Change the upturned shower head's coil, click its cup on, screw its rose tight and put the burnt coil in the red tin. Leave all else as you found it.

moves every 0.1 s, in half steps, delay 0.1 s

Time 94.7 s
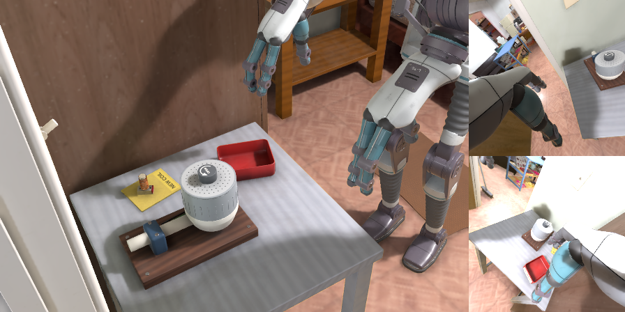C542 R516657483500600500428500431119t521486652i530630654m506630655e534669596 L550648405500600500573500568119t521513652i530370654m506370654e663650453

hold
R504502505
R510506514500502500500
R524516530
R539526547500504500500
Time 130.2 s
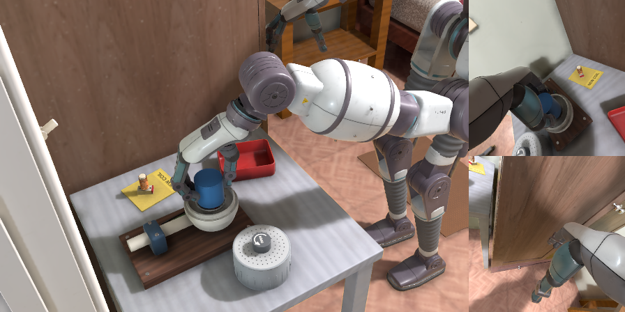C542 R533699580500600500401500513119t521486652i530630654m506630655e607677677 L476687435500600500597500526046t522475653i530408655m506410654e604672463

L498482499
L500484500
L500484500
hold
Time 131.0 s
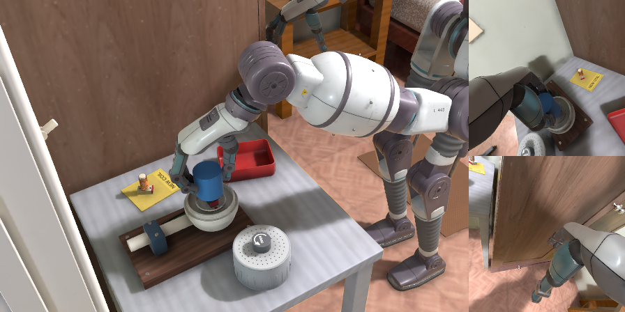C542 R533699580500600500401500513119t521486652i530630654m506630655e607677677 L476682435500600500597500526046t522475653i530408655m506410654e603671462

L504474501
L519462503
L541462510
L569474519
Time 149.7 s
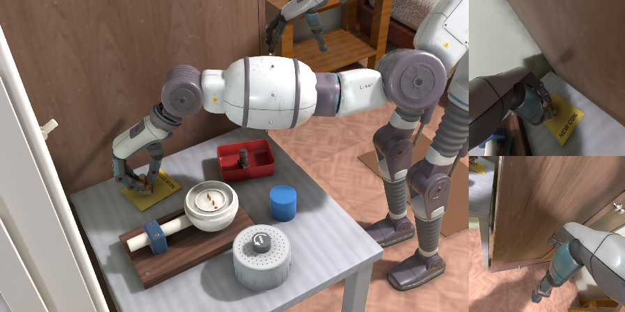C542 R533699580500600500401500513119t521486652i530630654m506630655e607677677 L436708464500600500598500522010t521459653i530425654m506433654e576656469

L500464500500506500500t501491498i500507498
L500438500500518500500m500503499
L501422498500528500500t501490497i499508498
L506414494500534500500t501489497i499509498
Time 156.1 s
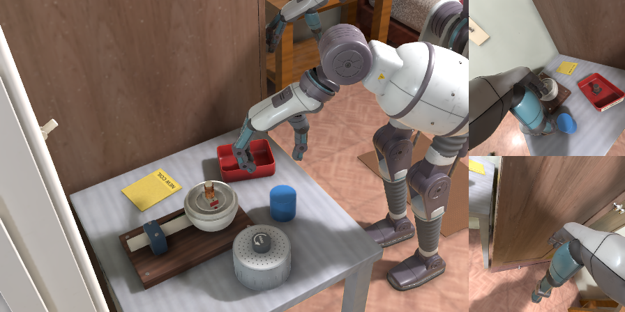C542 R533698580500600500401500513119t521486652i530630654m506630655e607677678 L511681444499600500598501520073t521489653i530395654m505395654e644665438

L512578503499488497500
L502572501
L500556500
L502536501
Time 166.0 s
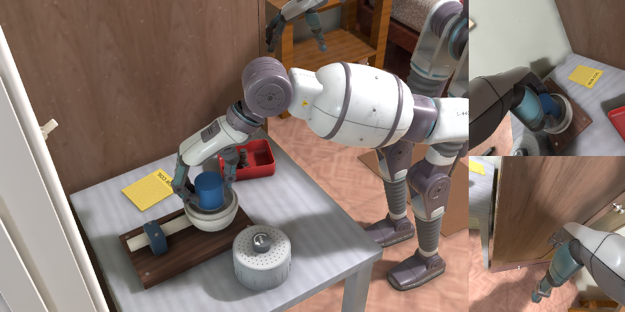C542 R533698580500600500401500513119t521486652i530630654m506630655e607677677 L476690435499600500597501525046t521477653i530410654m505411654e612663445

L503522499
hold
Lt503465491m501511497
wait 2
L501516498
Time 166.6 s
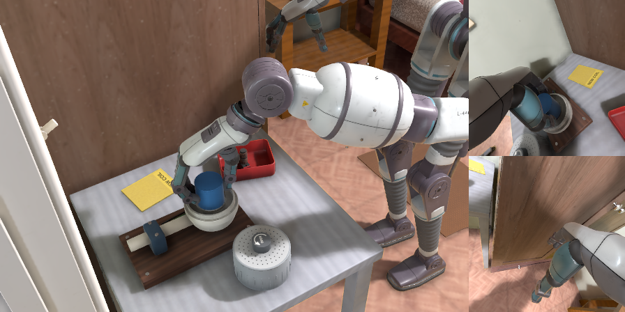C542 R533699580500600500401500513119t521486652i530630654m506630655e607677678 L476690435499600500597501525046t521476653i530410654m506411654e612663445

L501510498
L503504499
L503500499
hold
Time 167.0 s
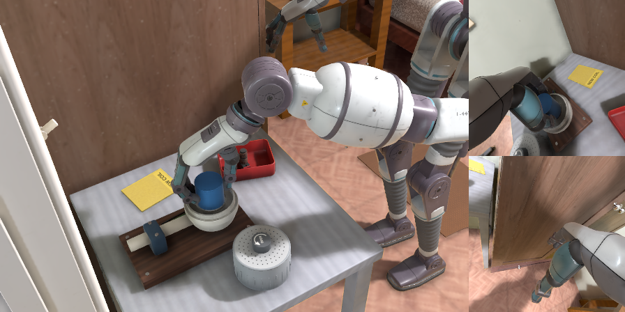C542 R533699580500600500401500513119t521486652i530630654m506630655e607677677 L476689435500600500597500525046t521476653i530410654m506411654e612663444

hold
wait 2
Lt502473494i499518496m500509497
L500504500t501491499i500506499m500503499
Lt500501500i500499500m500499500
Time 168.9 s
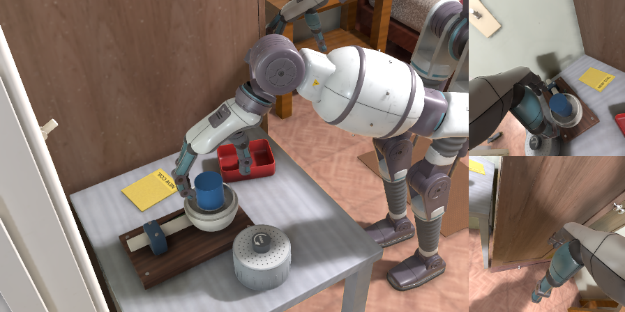C542 R533699580500600500401500513119t521486652i530630654m506630655e607677678 L484677426500600500590500544102t521503653i530379655m506381655e615661441

L566502424500454500500t500511499i500492499m500489500
L563508429499454497500t500510497i500491497m500490498
L553528441499462497500t500506498i500495498m500493498
L537548457498472499500
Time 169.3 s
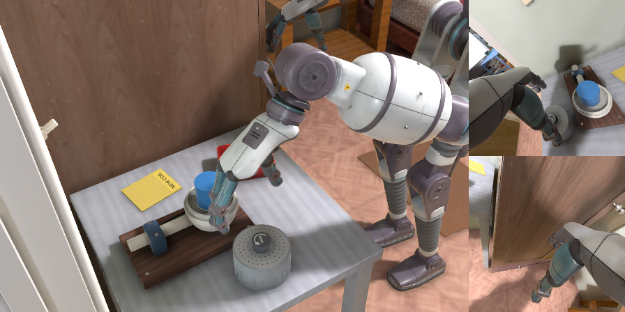C542 R533698580500600500401500513119t521486652i530630654m506630655e607677678 L497679411499600501571500571119t521516651i530368652m506369654e624664441

L520564477
L505564492498496499500
L501552498
L499534502
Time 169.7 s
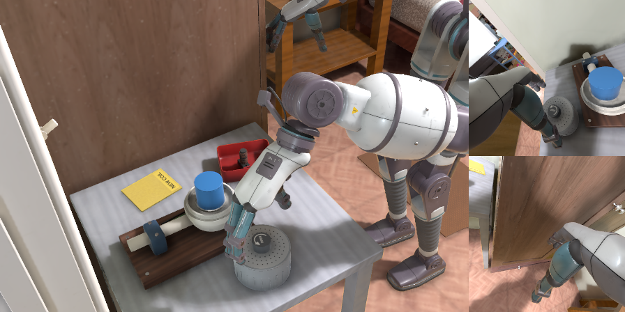C542 R533699580500600500401500513119t521486652i530630654m506630655e607677677 L500692408500600500566500575119t521516651i530368652m506367653e627667443

L501516503
L502508501
hold
hold
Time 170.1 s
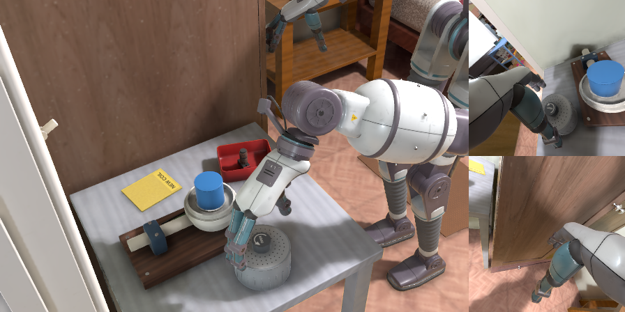C542 R533699580500600500401500513119t521486652i530630654m506630655e607677677 L500694408500600500566500575119t521516651i530368652m506367653e628668444

hold
hold
L499498502
L497494501
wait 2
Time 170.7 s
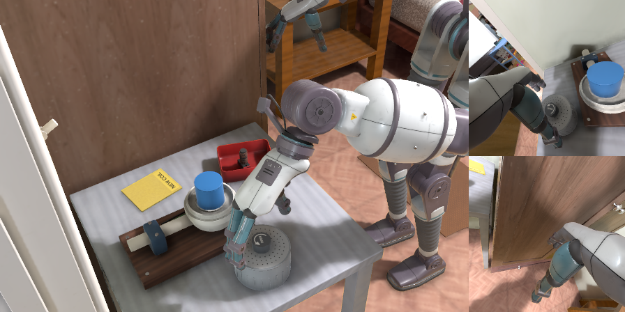C542 R533699580500600500401500513119t521486652i530630654m506630655e607677677 L499693408500600500566500575119t521516651i530368652m506367653e627668444

hold
L502508501t500497501i500503501m500503501
L502516501t500496501i500502500m500501500
L502528501t500488503i500506502m500503500
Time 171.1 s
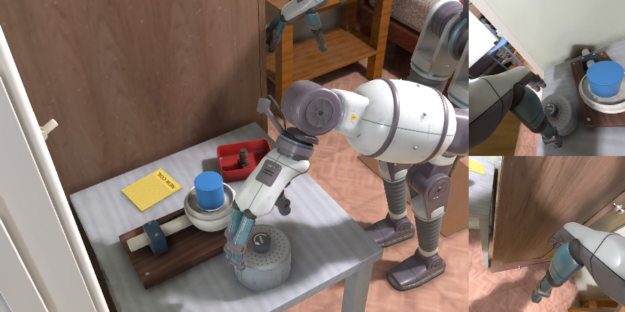C542 R533699580500600500401500513119t521486652i530630654m506630655e607677677 L500695408500600500566500575119t521514652i530370653m506369654e628668444

L501534503t500499501i500501501m500501501
L500536500t500497501i500501501m500504502
L500534500t500504499i500499500m500501501
L500528500
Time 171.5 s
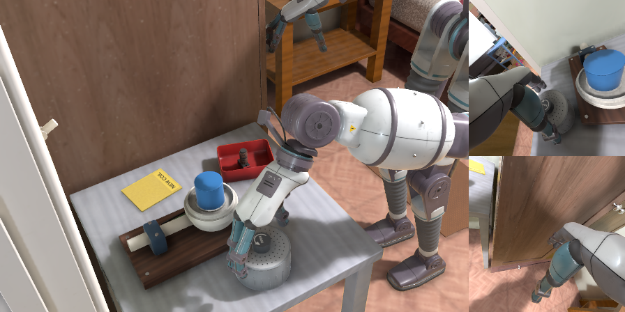C542 R533699580500600500401500513119t521486652i530630654m506630655e607677677 L500702409500600500566500575118t521510653i530372654m506372655e629670446

L500522500
L501512498
hold
hold
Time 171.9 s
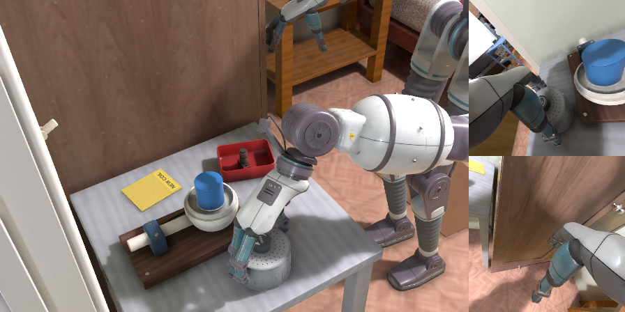C542 R533699580500600500401500513119t521486652i530630654m506630655e607677677 L500705409500600500566500575119t521512652i530371654m506371655e629670447

hold
Lt500493501i500502501m500503500
Lt500491501i500505501m500507500
Li500508501m500510500
Lt500499500i500506500m500511500
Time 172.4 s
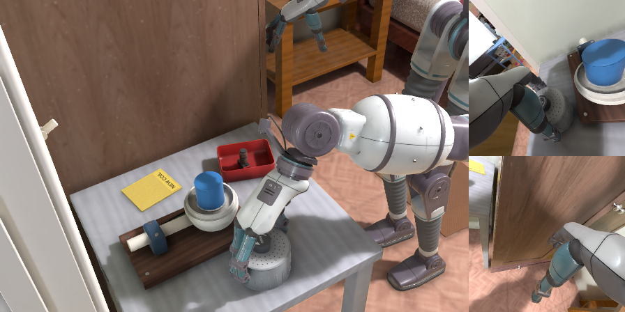C542 R533699580500600500401500513119t521486652i530630654m506630655e607677677 L500705408500600500566500575110t521507653i530376655m506378654e629670447

Lt501494501i500498499m500498500
Lt501489502i500498499m500496500
Lt500487502i500501501m500497500
Lt500492501i500506502
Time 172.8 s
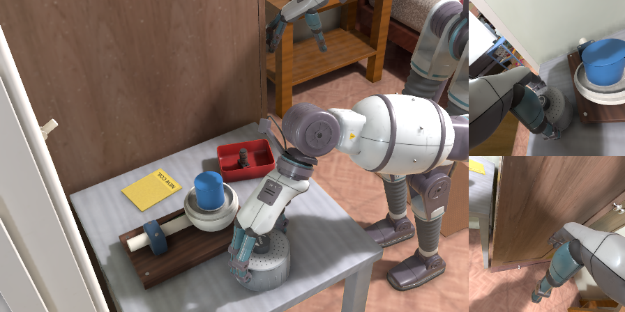C542 R533699580500600500401500513119t521486652i530630654m506630655e607677677 L500705409500600500566500575105t522501654i530374655m506377654e629670447

L500494500t500492500i500511502m500505500
L500482500
L500462500t500491501i499508501
L500440500i499505501e492484483
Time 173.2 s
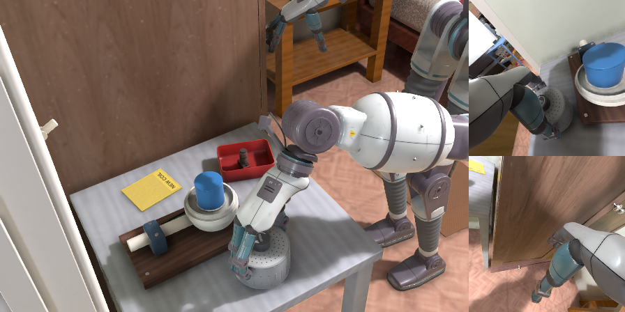C542 R533699580500600500401500513119t521486652i530630654m506630655e607677677 L500701408500600500566500575102t521502653i530379655m506379654e629670446

L500424500500496500500e487480480
L500414500500492500500
L498410503501492498500
L493408507501490498500
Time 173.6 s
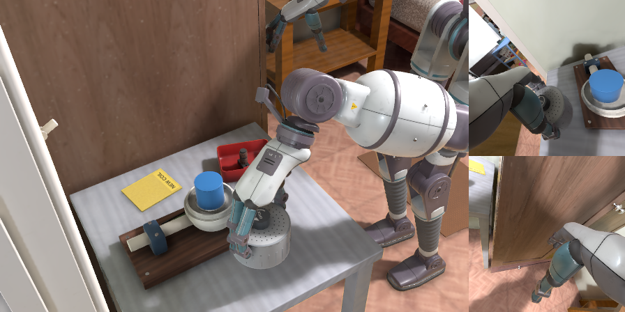C542 R533699580500600500401500513119t521486652i530630654m506630655e607677677 L500683409500600500563500578103t521502653i530378655m506379654e625666443

L482418520500488500500
L466436537500486500500
L452458552501486498500
L442478560499486497500
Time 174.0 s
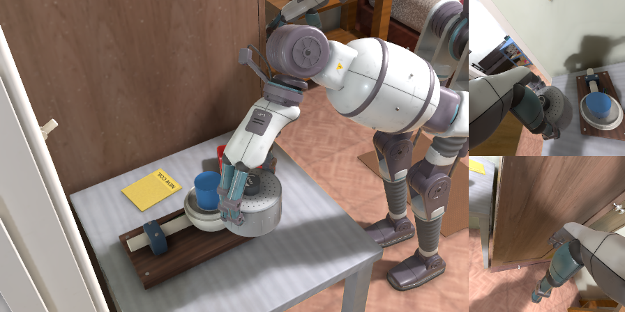C542 R533699580500600500401500513119t521486652i530630654m506630655e607677677 L493668416499600501554500584103t521502653i530377655m506379654e612663445

L441496564498486499500
L441500564500488500500
L445504559500490500500e441492535
L449512555498490499500
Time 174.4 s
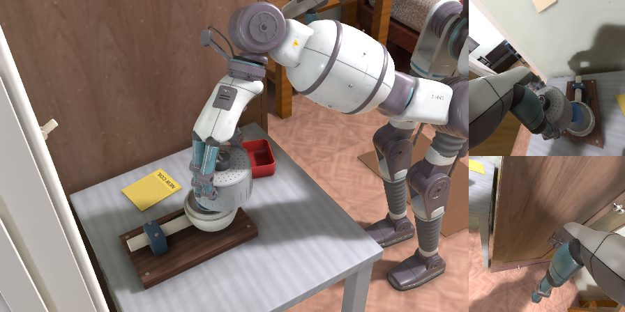C542 R533699580500600500401500513119t521486652i530630654m506630655e607677677 L480668429500600500546500589103t521502653i530377655m506379654e597662454

L465530539500492500500
L482544520
L497548505
L500538500
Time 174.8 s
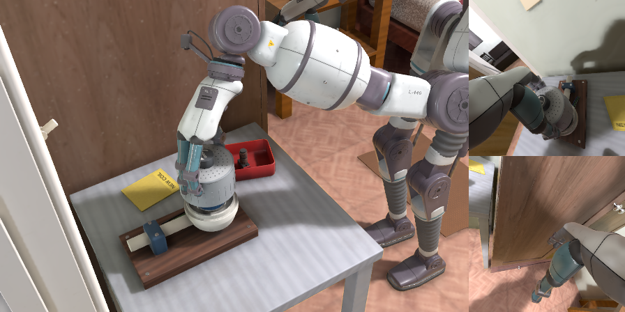C542 R533699580500600500401500513119t521486652i530630654m506630655e607677677 L475677435500600500543499590103t521502653i530377655m506379654e594664459

L501522498
L500512500
hold
hold
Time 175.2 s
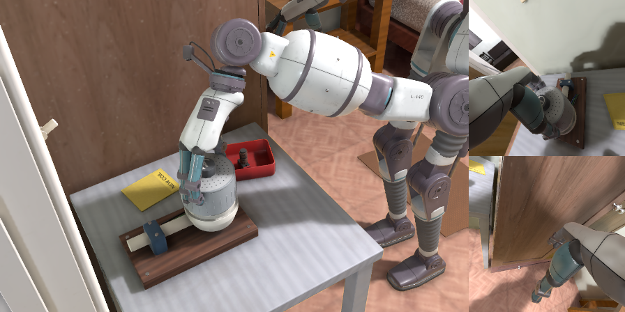C542 R533699580500600500401500513119t521486652i530630654m506630655e607677677 L475680435500600500543500590103t521502653i530377655m506379654e595665460

hold
L502506501
L503514502
L502516504
L502514501
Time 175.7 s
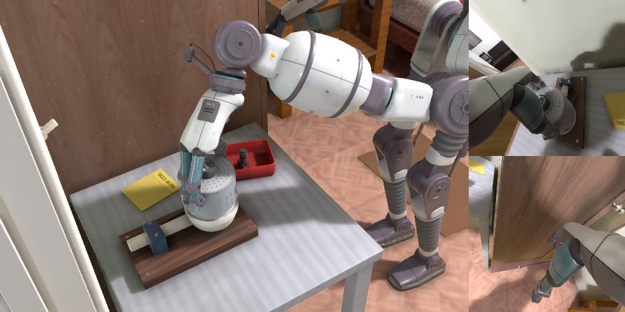C542 R533699580500600500401500513119t521486652i530630654m506630655e607677678 L476682435500600500543500590103t521502653i530377655m506379654e596666460

L500508500
hold
hold
hold
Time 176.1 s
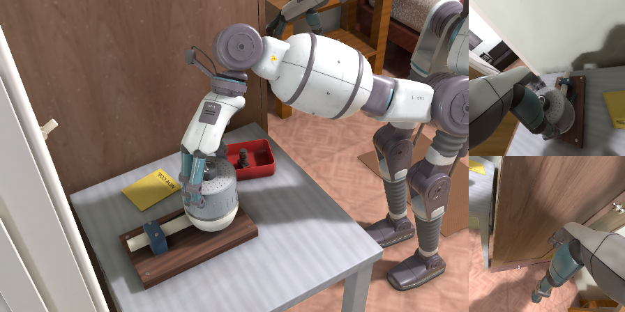C542 R533699580500600500401500513119t521486652i530630654m506630655e607677678 L476682435499600500543500590103t521502653i530378655m505380654e597666460

L499504497501522498500
L498504496501548498500e537494457
L499506494500570500500
L501506496502586501500
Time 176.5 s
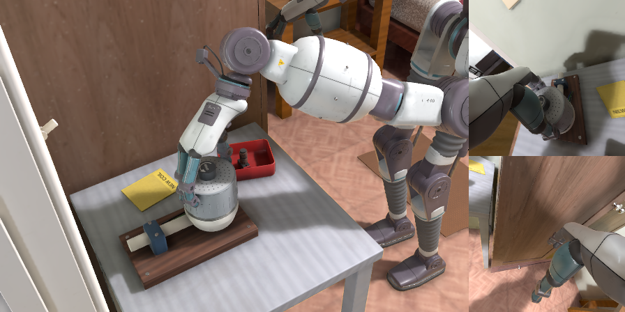C542 R533699580500600500401500513119t521486652i530630654m506630655e607677678 L476682435500600499569501572103t521503653i529379655m505380654e603665453

L499504497503594499500
L499506497503594499500
L499506497503594499500
L499504497503594499500
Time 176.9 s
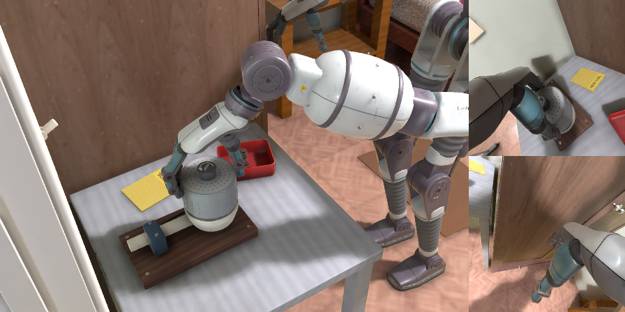C542 R533699580500600500401500513119t521486652i530630654m506630655e607677678 L476683435500600498599500511103t521503653i529379655m505380654e611657439

L499504497506592499500
L499504497506588499500
L500504500503576499500t499489501i501504501
L500504500501562498500
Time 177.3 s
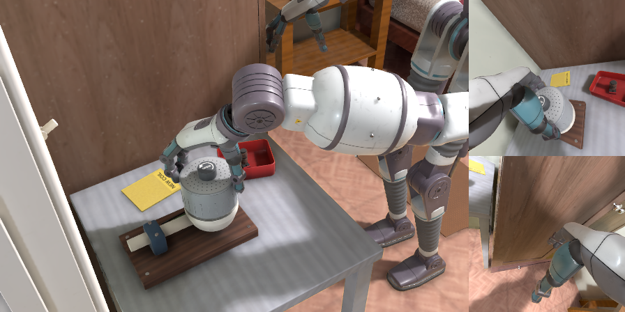C542 R533699580500600500401500513119t521486652i530630654m506630655e607677678 L476683435499600499586501449103t521503653i530379655m505380654e606648433

L500504500501538498500
hold
hold
L486502500501498498500t500491501i500503501m500501501
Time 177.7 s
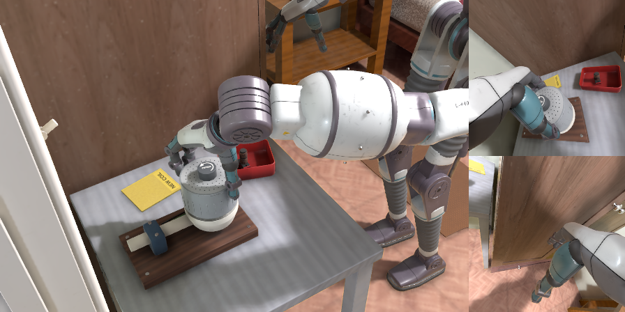C542 R533699580500600500401500513119t521486652i530630654m506630655e607677678 L476683435499600500576501436103t520502653i530378655m506380654e603646433

L468502498499496497500t500497500i500501500m500501500
L439502494498494499500t499499500i499499500m500499500
L414500492500490500500t498497501i499498500
L401500509500488500500m500498500
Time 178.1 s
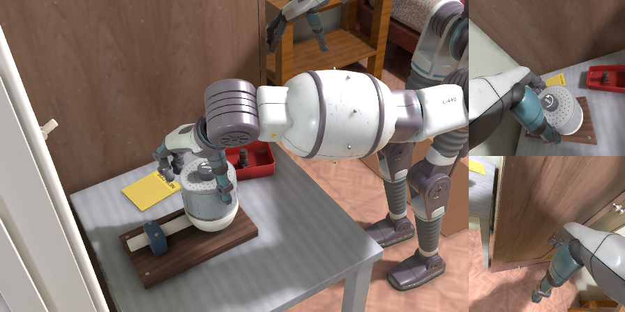C542 R533698579500600500401500513119t521486652i530630654m506630655e607677677 L466683431500600500580500439112t515511651i530377656m506380655e592642436

L401500531500484500500t505494502i500499500m500498500
L418500559498482499500t510495503i500498499m500496500
L444500578497480501500t514500503i500493498m500493500
L485502588497478501500t515508501i500489496m500491500
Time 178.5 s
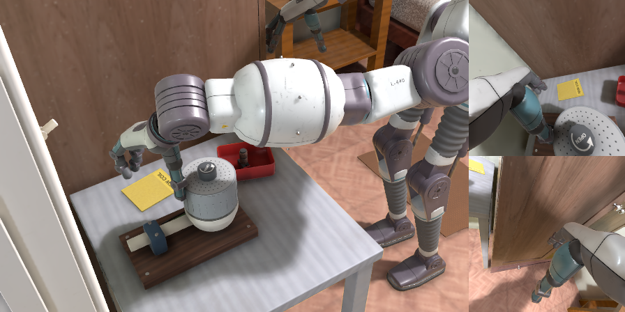C542 R533699580500600500401500514119t521486652i530630654m506630655e607677677 L448683442501600501585499447107t512504653i530377656m506376655e577637446

L526502581499476502500t516512499i500489496
L564504556501478503500t515516497i500495498
L588502522501480503500t509517495
L591504481500482500500t501516494i500498499
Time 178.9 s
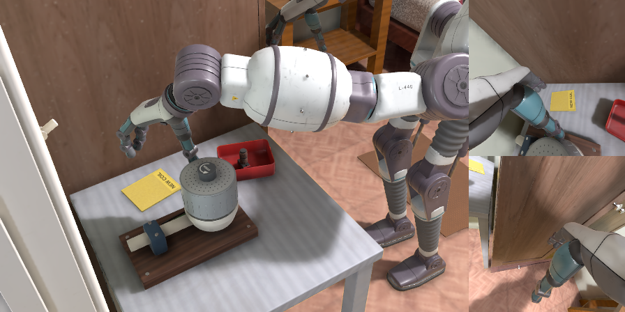C542 R533699580500600500401500513119t521486652i530630654m506630655e607677678 L458683455500600500592500461119t533511653i530372654m506369655e591649444

L581502450500482500500t498513495i500498499
L555502423500484500500t493507497
L526502409501486498500t490503499
L492502406501486498500t489498501
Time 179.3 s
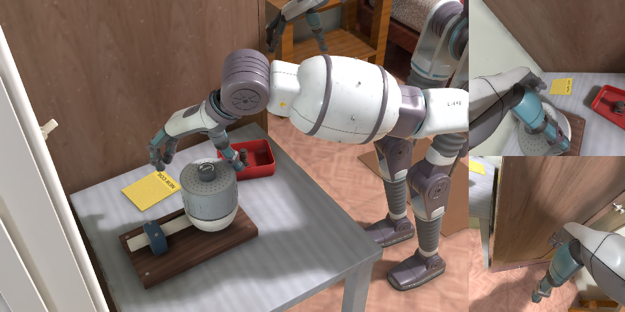C542 R533698580500600500401500513119t521486652i530630654m506630655e607677678 L471683441500600500596500474119t532527647i530375655m506369655e605652437

L464502412501486498500t490492503
L435502431500486500500t491486506
L415500459500486500500t496483507
L405502500500484500500t502484506
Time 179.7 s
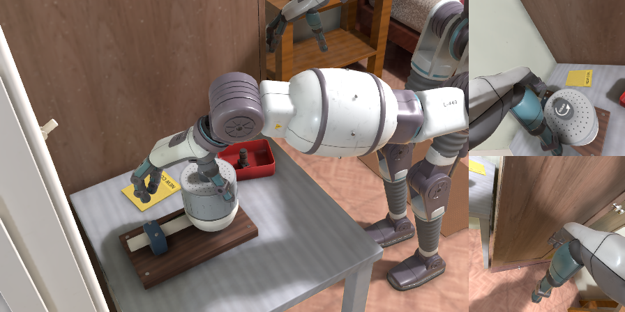C542 R533698579500600500401500513119t521486652i530630654m506630655e607677677 L460684424500600501599500484119t514525647i530375655m506369655e594645438

L410502535497482501500t508483507
L435504570497480501500t513487506
L469506587497478501500t516494504
L515506586498476503500t518503501
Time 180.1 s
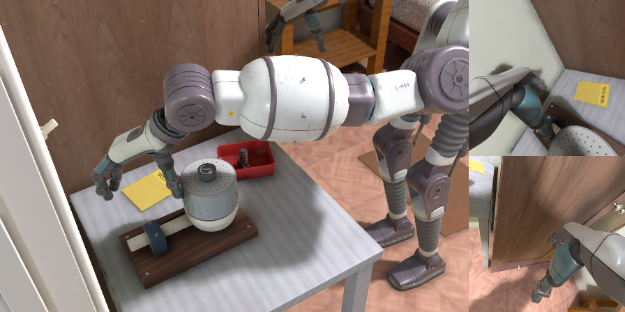C542 R533699580500600500401500514119t521486652i530630654m506630655e607677678 L445684436502600500600498495109t517501655i530375655m506369655e581643447

L555502569498478503500t512508499
L582500535501480503500t506511497
L593502501502482501500t500513497
L585504465500484500500t495512496
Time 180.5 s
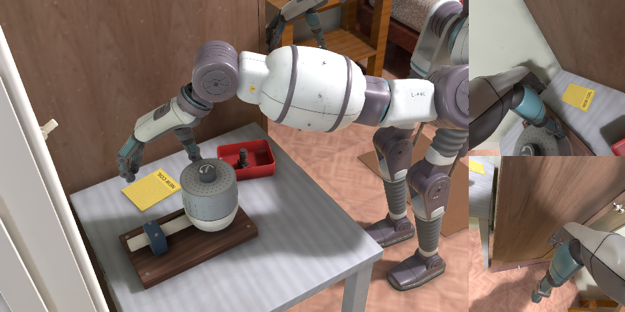C542 R533699580500600500401500513119t521486652i530630654m506630655e607677678 L460684446499600500599501511117t535509654i530375655m506369655e597655445

L570502436500484500500t493510497
L545502412501486498500
L516500398501486498500t486498500
L481500401501486498500t484489503
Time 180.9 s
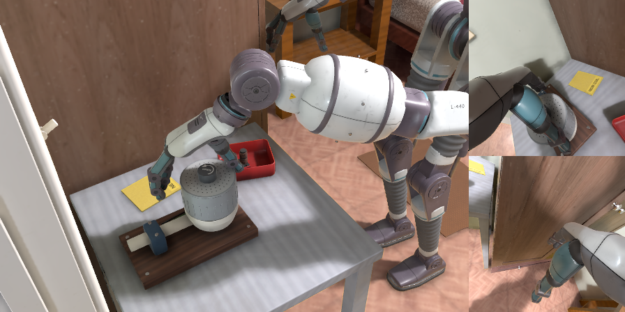C542 R533698580500600500401500513119t521486652i530630654m506630655e607677678 L471684430499600500597501523119t530531645i530375655m506369655e607656439

L449502414501486498500t488482507
L421502446499486497500t498480508
L409502479498484499500t505483507
L412502521497480501500t505486505
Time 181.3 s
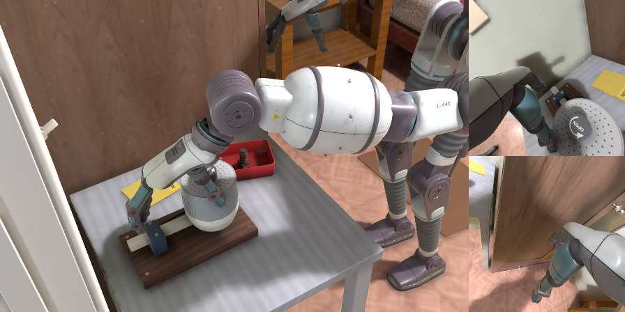C542 R533699580500600500401500513119t521486652i530630654m506630655e607677677 L457684416500600501595499532119t510513651i530375655m506369655e592648441

L428504556497478501500t509492503
L462502580499478502500t512500501
L499504593499480502500t514507500
L532500590497482501500t512514498e529546521
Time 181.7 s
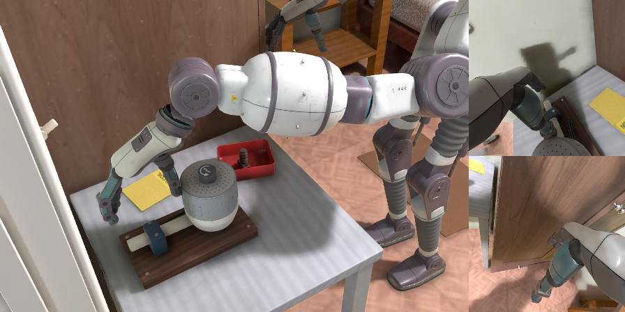C542 R533699580500600500401500513119t521486652i530630654m506630655e607677678 L447685431500600501589499545102t519495655i530375655m506369655e583649451

L557496578497482501500t509520496e547548509
L579498547499484502500t501514496
L588498515500488500500t496506499
L586500485501488498500t495501500
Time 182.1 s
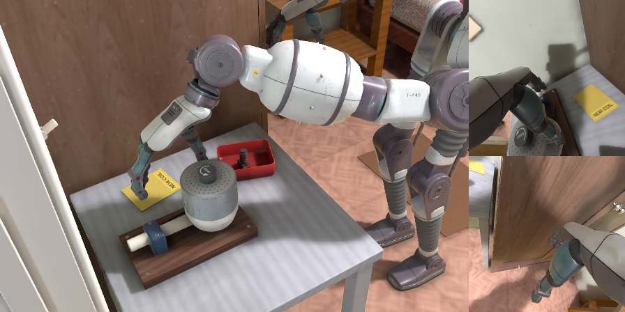C542 R533699580500600500401500513119t521486652i530630654m506630655e607677678 L463684442499600499584501555119t525516651i530375655m506369655e597660451

L575502465502490497500
L555502464502492497500
L532502473
L515500488
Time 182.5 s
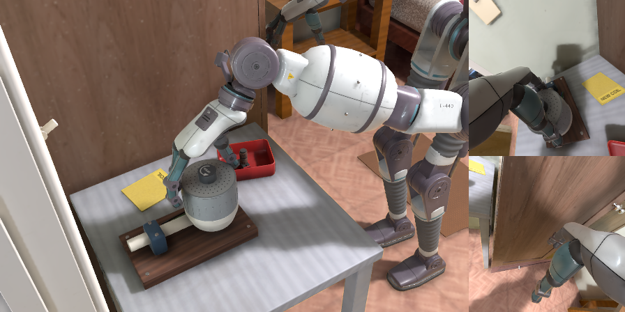C542 R533698580500600500401500513119t521486652i530630654m506630655e607677677 L475684435499600500580500560119t522514652i530375655m506369655e607662447

hold
Li500495498
Li500494498
Lt499498501i500497499m500502500
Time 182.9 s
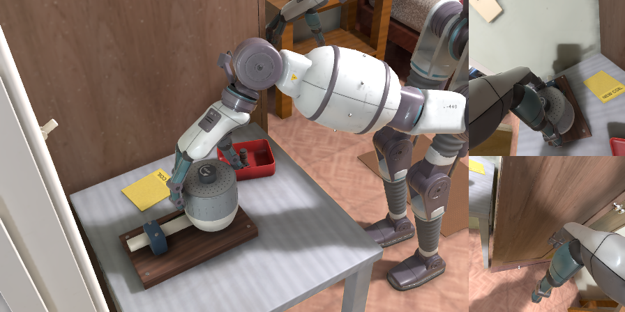C542 R533699580500600500401500513119t521486652i530630654m506630655e607677678 L475684435500600500580500560119t522514652i530373654m506369655e607662446

Lt499494502i500499500m500506500
Lt500491501m500509500
Lt500489501m500511500
Lt500501500m500511500
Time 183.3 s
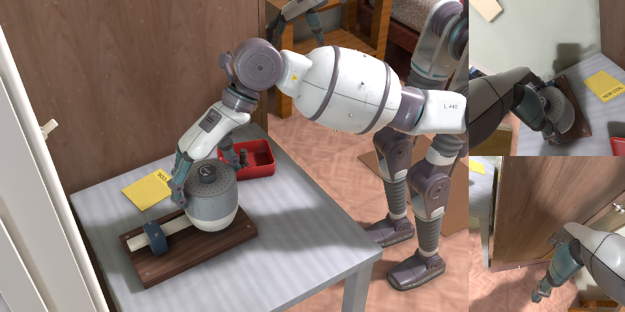C542 R533699580500600500401500513119t521486652i530630654m506630655e607677677 L476685435500600500580500560111t522506653i530372654m506378655e607662446

L498500499500502500500t500500501i500501500m500499500
L498498499500504500500t500492501i500505501m500499500
L500500500500514500500t500480502i500511503m500502500
L501502498500526500500t500471502i500515503m500507500
